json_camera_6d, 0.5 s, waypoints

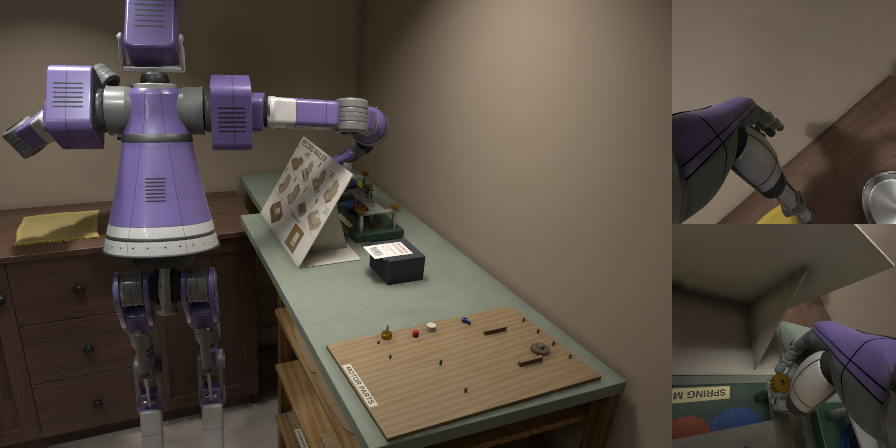R 7 -125 1855, -4 92 40, -98 -11 16, 24, tips 14 28 124, 24 67 125, 6 66 125, -10 41 58. L -724 -311 1865, -4 92 39, 19 39 -90, 96, tips 15 12 123, 21 -106 124, 4 -106 125, -13 -107 122. Base. Camera 725, 4 -92 -39
{"right": {"position": [0.007, -0.125, 1.855], "rotation": [-0.190, 0.383, -0.904, -0.981, -0.111, 0.159], "gripper": 0.024, "thumb": [0.014, 0.028, 0.124], "index": [0.024, 0.067, 0.125], "middle": [0.006, 0.066, 0.125], "ring": [-0.010, 0.041, 0.058]}, "left": {"position": [-0.724, -0.311, 1.865], "rotation": [0.982, -0.035, 0.187, 0.186, 0.395, -0.900], "gripper": 0.096, "thumb": [0.015, 0.012, 0.123], "index": [0.021, -0.106, 0.124], "middle": [0.004, -0.106, 0.125], "ring": [-0.013, -0.107, 0.122]}, "base": [0.000, 0.000, 0.000]}

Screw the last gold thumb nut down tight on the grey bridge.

{"right": {"position": [0.007, -0.125, 1.857], "rotation": [0.714, 0.300, -0.632, -0.699, 0.253, -0.669], "gripper": 0.024, "thumb": [0.015, 0.027, 0.124], "index": [0.024, 0.067, 0.125], "middle": [0.006, 0.067, 0.125], "ring": [-0.010, 0.041, 0.065]}, "left": {"position": [-0.724, -0.311, 1.865], "rotation": [0.982, -0.035, 0.186, 0.185, 0.394, -0.900], "gripper": 0.096, "thumb": [0.015, 0.012, 0.123], "index": [0.021, -0.106, 0.124], "middle": [0.004, -0.106, 0.125], "ring": [-0.013, -0.107, 0.122]}, "base": [0.000, 0.000, 0.000]}
